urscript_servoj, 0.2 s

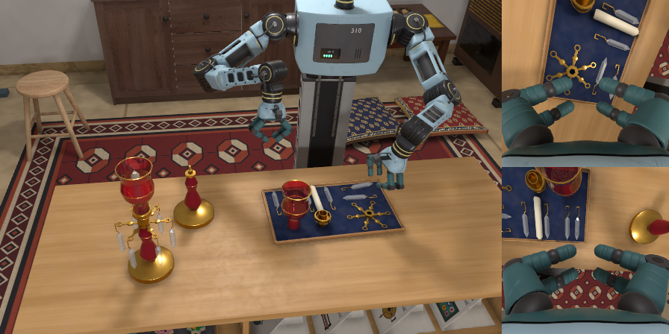R joints 37 56 -31 126 59 -104 124, 450 -253 220, 29 -1 -96, 22 -97 8, 20, tips 19 -18 109, 19 18 109, -19 18 109, -19 -18 109. L joints 55 20 -49 72 -112 94 -116, 538 75 135, -8 -33 -94, -90 -38 21, 30, tips 19 23 109, 19 -23 109, -19 -23 109, -19 23 109. Torso joints 679. Base. Camera 1699 -316 1118, -78 0 -62, 0 100 1
servoj([0.6451, 0.9739, -0.5397, 2.2017, 1.0373, -1.8090, 2.1677]) # right
rq_move(210) # right
set_thumb([0.019, -0.018, 0.109]) # right
set_index([0.019, 0.018, 0.109]) # right
set_middle([-0.019, 0.018, 0.109]) # right
set_ring([-0.019, -0.018, 0.109]) # right
servoj([0.9633, 0.3458, -0.8581, 1.2652, -1.9477, 1.6403, -2.0330]) # left
rq_move(186) # left
set_thumb([0.019, 0.023, 0.109]) # left
set_index([0.019, -0.023, 0.109]) # left
set_middle([-0.019, -0.023, 0.109]) # left
set_ring([-0.019, 0.023, 0.109]) # left
set_torso([0.679])
set_base([0.000, 0.000, 0.0000])

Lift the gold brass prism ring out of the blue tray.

servoj([0.6879, 0.8327, -0.7282, 2.0474, 0.9783, -1.8000, 2.2290]) # right
rq_move(209) # right
servoj([0.9903, 0.2408, -0.9779, 1.1306, -2.1291, 1.6008, -1.8852]) # left
set_thumb([0.019, 0.023, 0.110]) # left
set_base([0.000, 0.000, -0.0002])
